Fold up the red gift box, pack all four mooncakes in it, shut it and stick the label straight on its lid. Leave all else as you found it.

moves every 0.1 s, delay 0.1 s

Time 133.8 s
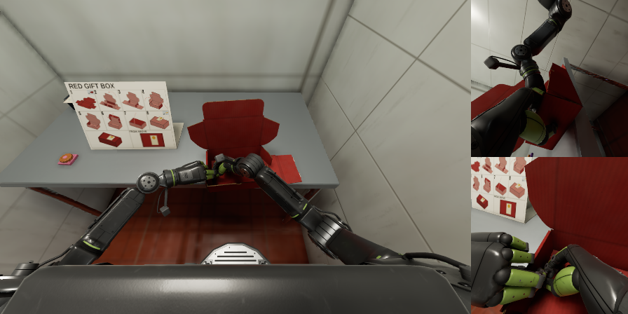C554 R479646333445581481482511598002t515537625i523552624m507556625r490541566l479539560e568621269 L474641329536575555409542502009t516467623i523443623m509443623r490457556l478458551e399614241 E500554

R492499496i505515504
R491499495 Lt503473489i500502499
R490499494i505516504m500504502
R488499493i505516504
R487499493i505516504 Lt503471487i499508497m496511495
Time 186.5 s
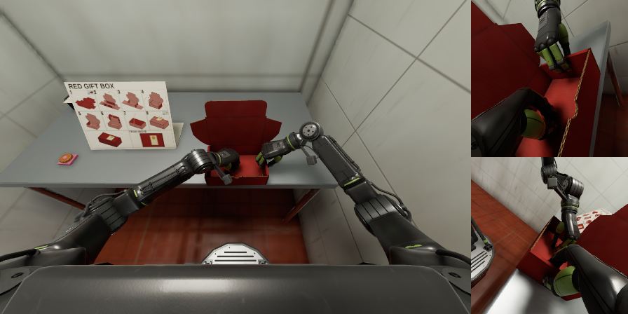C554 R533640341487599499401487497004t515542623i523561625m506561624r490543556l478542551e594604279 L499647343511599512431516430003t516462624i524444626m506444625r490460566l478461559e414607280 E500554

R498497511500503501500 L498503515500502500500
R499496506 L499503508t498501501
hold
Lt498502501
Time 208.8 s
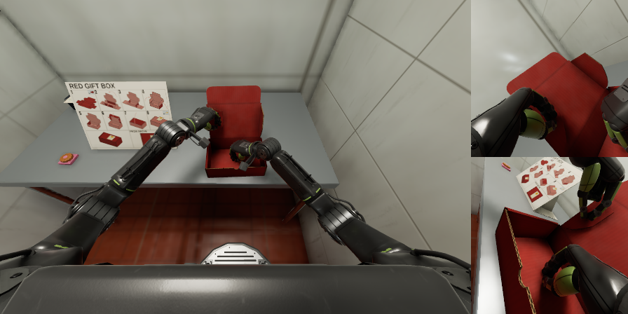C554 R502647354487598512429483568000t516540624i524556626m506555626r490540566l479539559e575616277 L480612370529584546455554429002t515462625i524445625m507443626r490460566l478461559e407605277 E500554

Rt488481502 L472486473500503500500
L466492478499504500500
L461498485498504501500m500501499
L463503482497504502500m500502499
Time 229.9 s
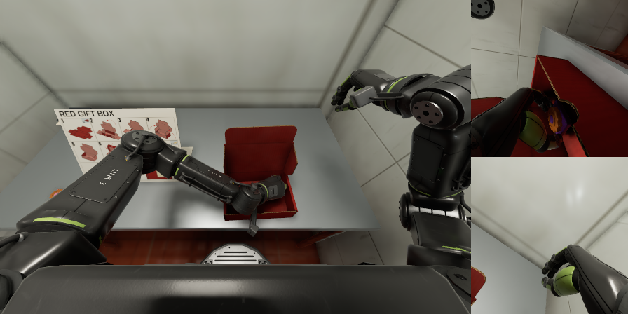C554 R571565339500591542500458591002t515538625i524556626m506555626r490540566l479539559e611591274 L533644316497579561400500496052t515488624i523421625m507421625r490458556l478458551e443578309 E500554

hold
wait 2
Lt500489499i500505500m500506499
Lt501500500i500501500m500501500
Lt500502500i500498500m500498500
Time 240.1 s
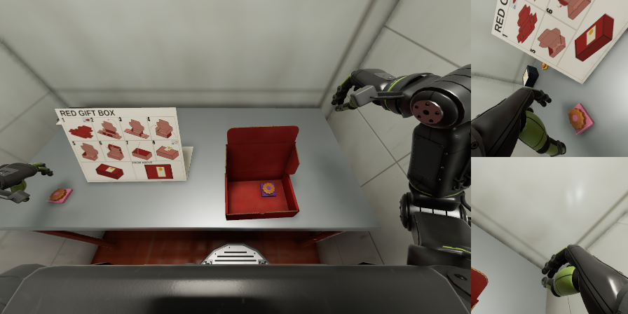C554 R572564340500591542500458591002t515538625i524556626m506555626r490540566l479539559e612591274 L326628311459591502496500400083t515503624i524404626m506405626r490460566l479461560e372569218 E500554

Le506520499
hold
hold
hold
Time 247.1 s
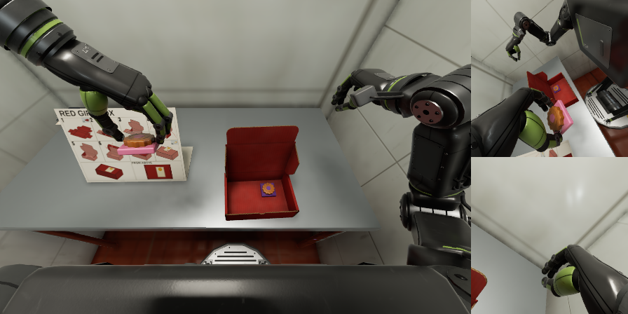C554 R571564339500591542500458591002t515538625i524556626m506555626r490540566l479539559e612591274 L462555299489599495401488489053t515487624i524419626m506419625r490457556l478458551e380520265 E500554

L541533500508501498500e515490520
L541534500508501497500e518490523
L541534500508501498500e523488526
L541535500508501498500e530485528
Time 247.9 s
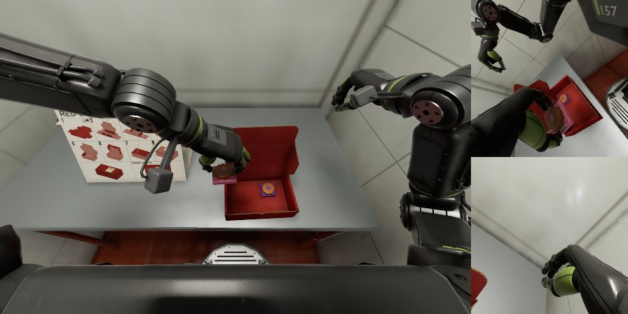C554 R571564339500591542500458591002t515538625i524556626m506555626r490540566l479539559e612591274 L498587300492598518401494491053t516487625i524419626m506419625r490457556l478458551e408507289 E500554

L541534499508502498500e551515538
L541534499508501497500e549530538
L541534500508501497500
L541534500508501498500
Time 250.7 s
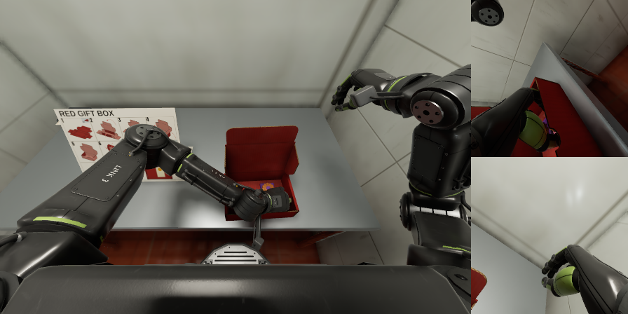C554 R571564339500591542500458591002t515538625i524556626m506555626r490540566l479539559e611591274 L535645300498592540400500496053t515487624i524419625m506419625r490457556l478458551e446574311 E500554

Lt500501500i500498500m500499500
Lt501503500i500496500m500497500
Lt501505500i500495500m500495500r500500501
Lt500509500i500493500m500491500r500503503l500501501
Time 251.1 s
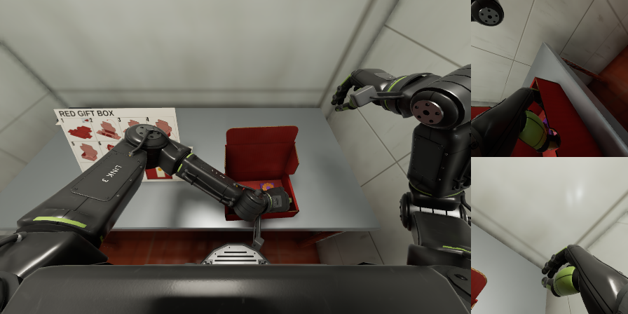C554 R571564339500591542500458591002t515538625i524556626m506555626r490540566l479539559e611591274 L535645300498592540400500496060t516491625i524415625m506416625r490457556l478458551e446574311 E500554

Lt500506500m500493500r500502506l501502505
Li500498500m500495500r500501504l500502504
Lr500500503l501501506
Lt499500500r500500502
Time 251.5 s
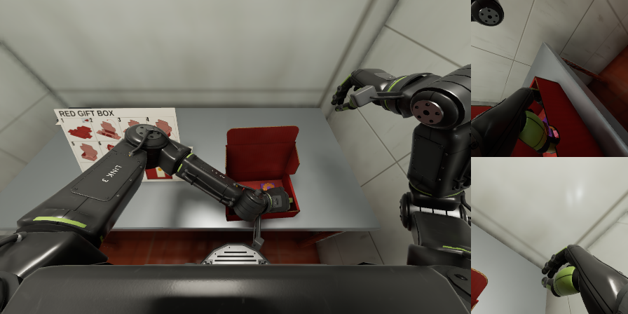C554 R571564339500591542500458591002t515538625i524556626m506555626r490540566l479539559e611591274 L535645300498592540400500496071t516496625i524410626m507409626r490460561l478460556e446574311 E500554

Ll501501504
Lr500500502l500500502
Lr500500502l500500501
R503499498500501500500 L499497499r500500502
R518499497500505500500 L499487499m499500499r500500502
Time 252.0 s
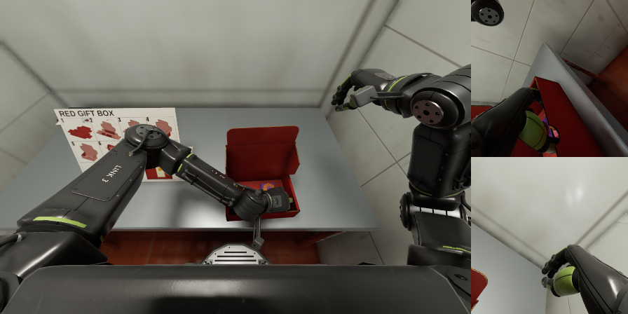C554 R572565339500591542501458591002t515538625i524556626m506555626r490540566l479539559e612591274 L535645300498592540400500496071t515496625i524410626m507409626r490460565l478461559e446574311 E500554

R532499495500509500500 L499476499
R539498494500510500500 L500467499m500501500
R539498494500510499500 L499461499
R538499495500510499500 L497454500e498464506
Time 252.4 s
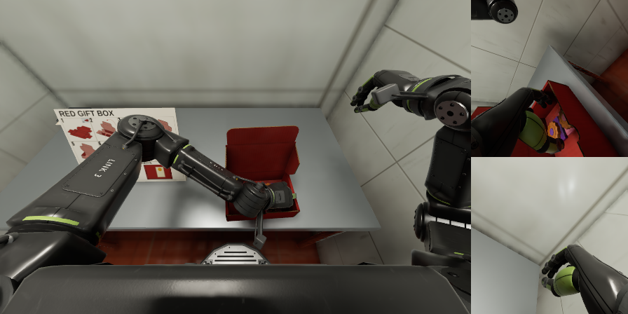C554 R588565337506591541513458590002t515538625i524556626m506555626r490540566l479539559e617591265 L535631300499591540400500496071t515496625i524411626m506410625r490460566l478461559e445565313 E500554

R535499495500510500500 L494450501500499500500e496458505
R526499496501507500500 L488450502
R516499497500505499500 L481452504501498499500
R507499498 L476453506502498498500
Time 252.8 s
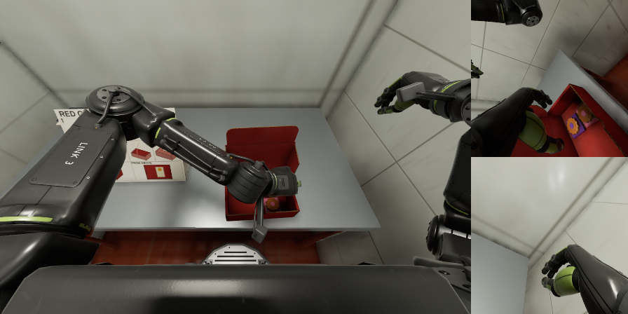C554 R601565336510591541523458588002t515538625i524556626m506555626r490540566l479539559e618592260 L530610302499591541400501494071t515496625i524411626m506410625r490460566l478461559e439548314 E500554

L475453506502498498500
L475453506502498499500
L475453506502497499500e471463486
L475453506502497499500
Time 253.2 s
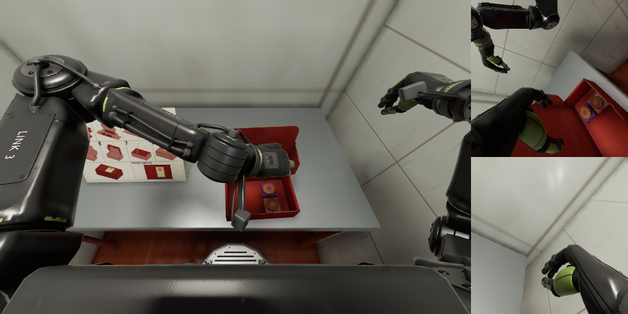C554 R601565336511591540524458588002t515538625i524556626m506555626r490540566l479539559e619591259 L520589305500590544401504491071t515496625i524411626m506410625r490460566l478461559e426533309 E500554

L475454506502498499500
L475454506501498498500
L475454506501498498500
L475453507502498499500
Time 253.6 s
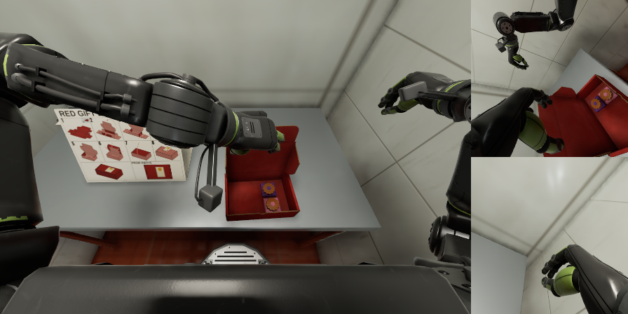C554 R602565336511591540524458588002t515538625i524556626m506555626r490540566l479539559e619591259 L509569309501589546401507488071t515496625i524411626m506410625r490460566l478461559e410523300 E500554

R499498499 L474453506502497499500
L474455506502497498500e474488475
L472460506501497498500
L464473507498495498500
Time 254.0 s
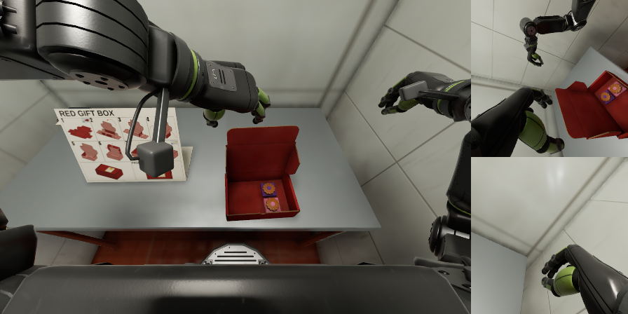C554 R602565336511591540524458588002t515538625i524556626m506555626r490540566l479539559e619591260 L498550312501587549402510484071t515496625i524411626m506410625r490460566l478461559e398518289 E500554

L456488507496494497500
L450499507495493495500
L447505507494492495500e461527463
L447506506494492495500
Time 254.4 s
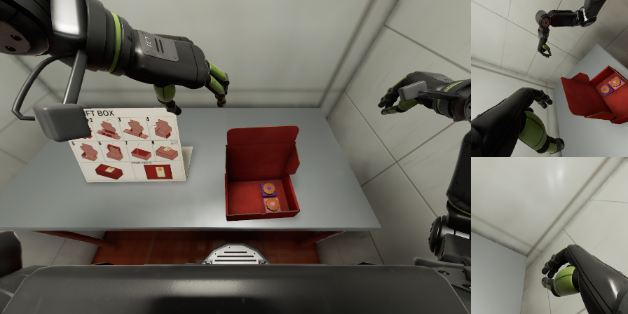C554 R602565336511591540524458588002t515538625i524556626m506555626r490540566l479539559e620591260 L477548315502591542405515473071t515496625i524411626m506410625r490460566l478461559e382528275 E500554

L448506506494492495500
L448506507494491496500
L447506507494491496500
L447506507494492495500
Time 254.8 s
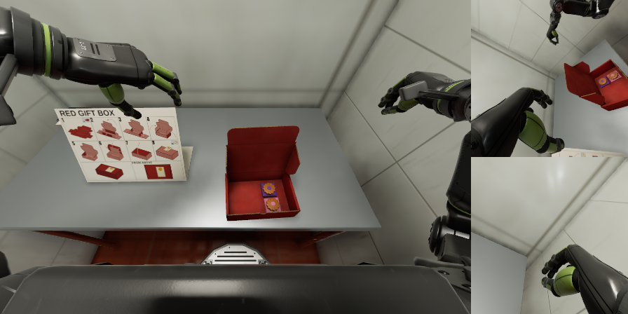C554 R602565336511591540524458588002t515538625i524556626m506555626r490540566l479539559e620591260 L455551318505594534411519459071t515496625i524411626m506410625r490460566l478461559e371540258 E500554

L448506506494492495500
L448506506494492496500
L448506506493492495500
L449506506494492495500
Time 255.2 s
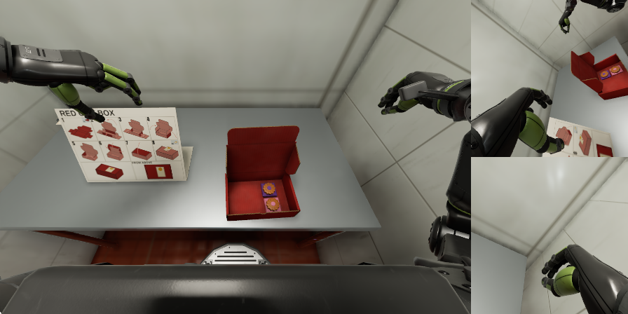C554 R602565336511591540524458588002t515538625i524556626m506555626r490540566l479539559e620591260 L432554321509596526418522447071t515496625i524411626m506410625r490460566l478461559e368546244 E500554

L450505506495491496500
L454505504496488496500
L458504503497485496500
L461504502498484497500
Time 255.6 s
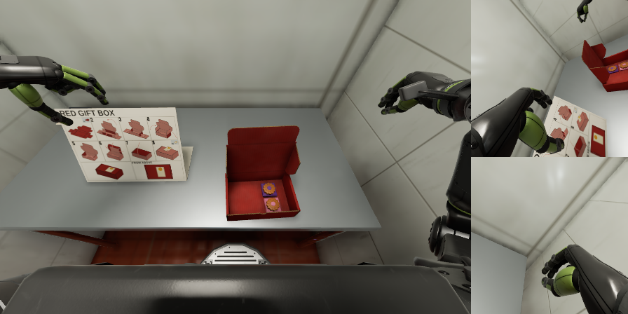C554 R602565336511591540524458588002t515538625i524556626m506555626r490540566l479539559e620591260 L411557324512597521430523432071t515496625i524411626m506410625r490460566l478461559e367549235 E500554

L463503501499483497500
Re500500500 L464503501499482497500e501507486
L466503502499483497500
L472502502500487497500
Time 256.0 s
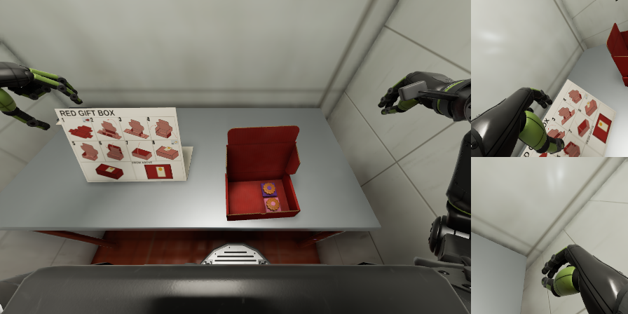C554 R602564336511591540524458588002t515538625i524556626m506555626r490540566l479539559e620591260 L395559325511597523452525416071t515496625i524411626m506410625r490460566l478461559e368552229 E500554

L481501500500491498500
L491499499
hold
L501499500
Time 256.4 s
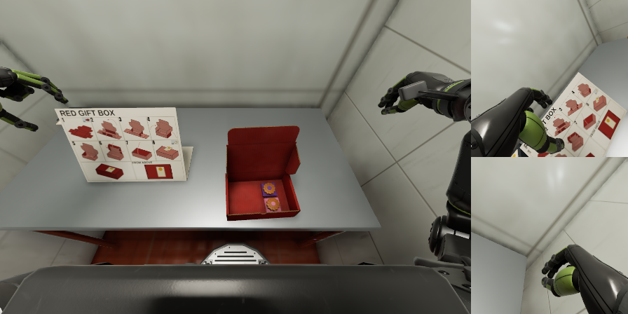C554 R602565336511591540524458588002t515538625i524556626m506555626r490540566l479539559e620591260 L390559325511597523459526413071t515496625i524411626m506410625r490460566l478461559e368552227 E500554

hold
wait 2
L502499499
R501500499 L503499499
hold
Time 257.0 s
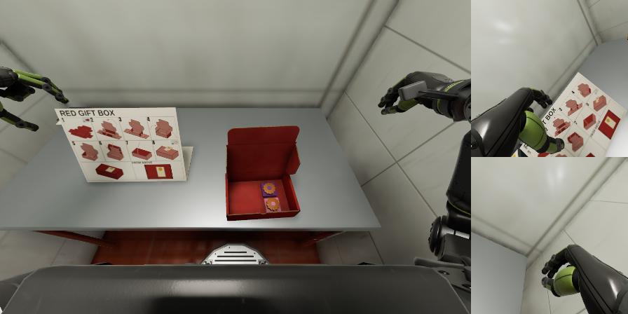C554 R602565336511591540524458588002t515538625i524556626m506555626r490540566l479539559e620591260 L390560325511597523459526413071t515496625i524411626m506410625r490460566l478461559e368552227 E500554

hold
hold
E510500
E534499
E561497
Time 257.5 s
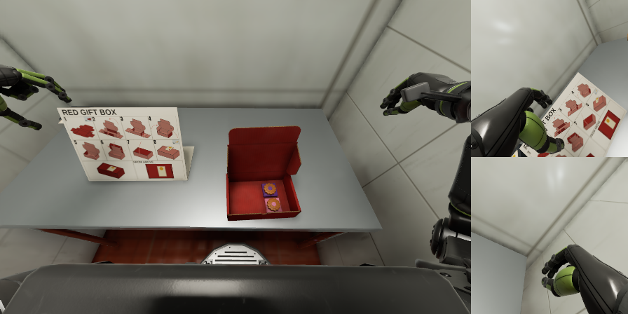C554 R607565332513591540528458586002t515538625i524556626m506555626r490540566l479539559e621592254 L395560330512597523455526415071t515496625i524411626m506410625r490460566l478461559e368552234 E503554

E576496
R501499499 E569497
hold
hold
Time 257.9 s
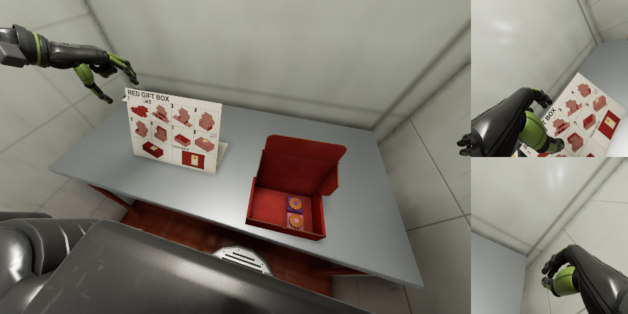C553 R631565297524591534551458575002t515538625i524556626m506555626r490540566l479539559e623592219 L427560356518597518432526431071t515496625i524411626m506410625r490460566l478461559e374552271 E519553

hold
hold
hold
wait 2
B500501499
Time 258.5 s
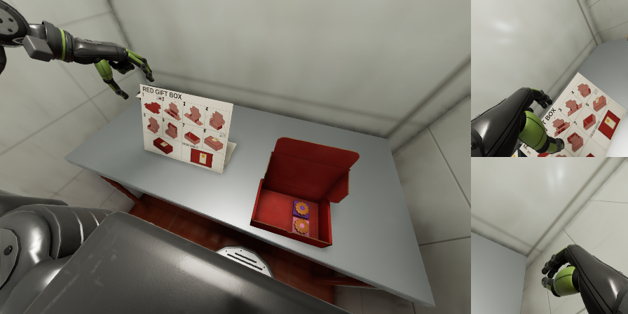C553 R633565294525591534553458574002t515538625i524556626m506555626r490540566l479539559e623592216 L431560358519597518431526433071t515496625i524411626m506410625r490460566l478461559e375552274 E521553

B499506494
B498514486
B496522476
B495530467
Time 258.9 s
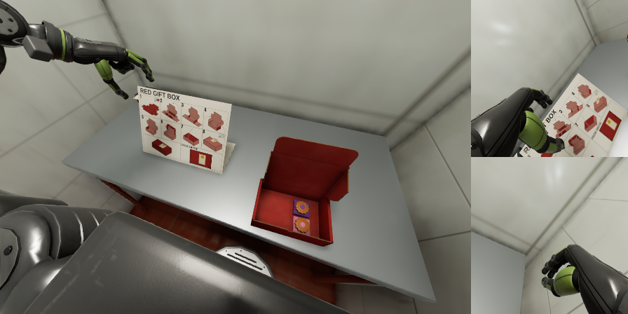C553 R632566294524591534553458574002t515538625i524556626m506555626r490540566l479539559e621592216 L430559358518597518431526433071t515496625i524411626m506410625r490460566l478461559e374552274 E521553

B494538460
B494545453
B494550446
B493555441
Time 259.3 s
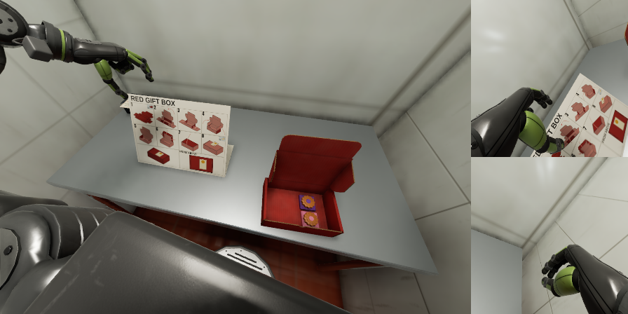C553 R633565294525591534553458574002t515538625i524556626m506555626r490540566l479539559e622592217 L430560358518597518431526433071t515496625i524411626m506410625r490460566l478461559e375552275 E521553

B493558438
B493560435
B493561434
B492562434
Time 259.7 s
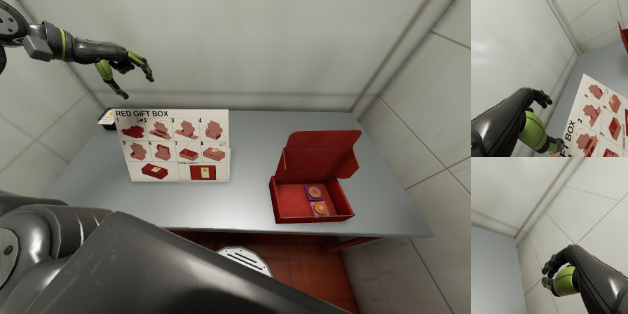C553 R633565294525591534553458574002t515538625i524556626m506555626r490540566l479539559e623592217 L431560358518597518431526433071t515496625i524411626m506410625r490460566l478461559e375552275 E521553

B492560436
B493558438
B494555442
B494549447
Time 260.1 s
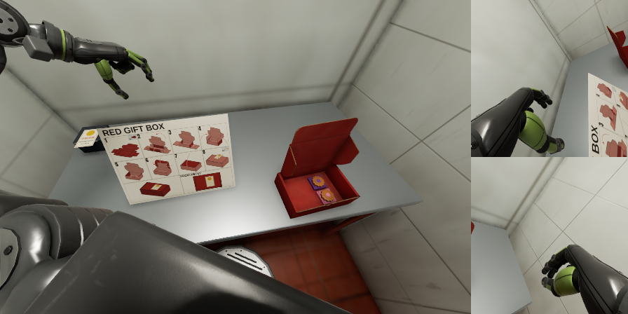C553 R633565294525591534553458574002t515538625i524556626m506555626r490540566l479539559e623592216 L431560358519597518431526433071t515496625i524411626m506410625r490460566l478461559e376552275 E521553

B494543453
B494537460
B495529469
B497521477
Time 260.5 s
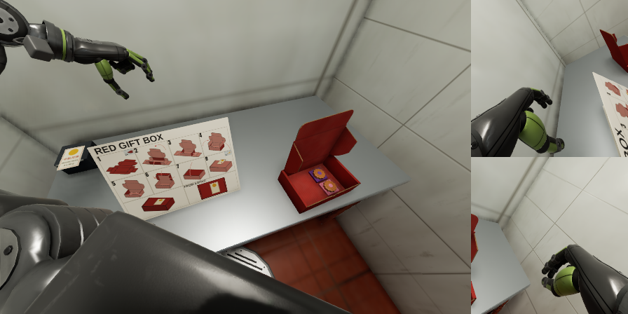C553 R633565294525591534553458574002t515538625i524556626m506555626r490540566l479539559e624592216 L431560358519597518431526433071t515496625i524411626m506410625r490460566l478461559e376552274 E521553

B498513486
hold
hold
hold
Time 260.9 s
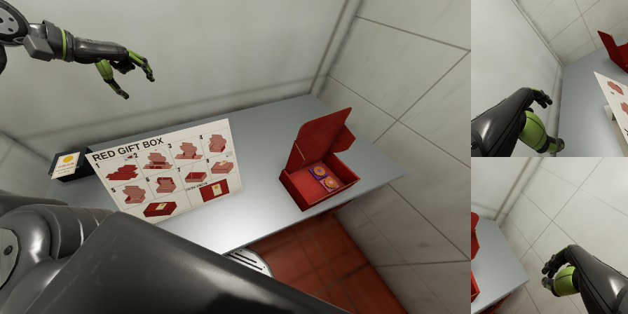C553 R633565294525591534553458574002t515538625i524556626m506555626r490540566l479539559e623592216 L431560358518597518431526433071t515496625i524411626m506410625r490460566l478461559e376552274 E521553

hold
hold
hold
hold
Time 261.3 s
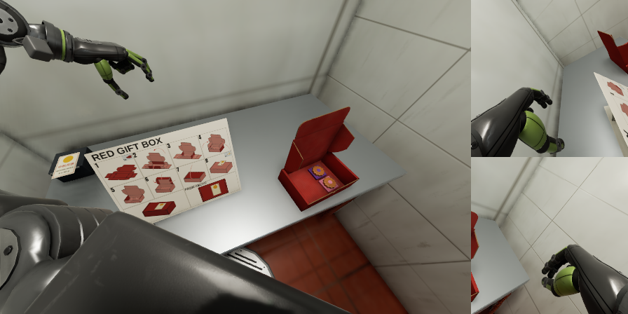C553 R633565294525591534553458574002t515538625i524556626m506555626r490540566l479539559e623592216 L430560358519597518431526433071t515496625i524411626m506410625r490460566l478461559e375552274 E521553

hold
hold
L483508493502498505500t500506500i500494500m500494500
L464518488503497510500
L456522486504496512500
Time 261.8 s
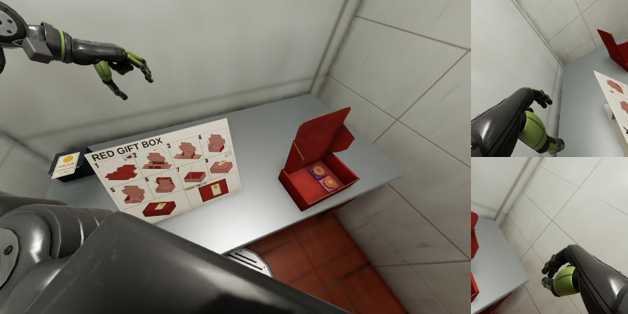C553 R633565294525591534553458574002t515538625i524556626m506555626r490540566l479539559e622592216 L425563356513597520431523432078t515500625i524407626m506407625r490460566l478461559e374554268 E521553

L456520486504496512500
L455514485503496512500
L455508485503495513500e499507474
L455506486504495513500e500507476
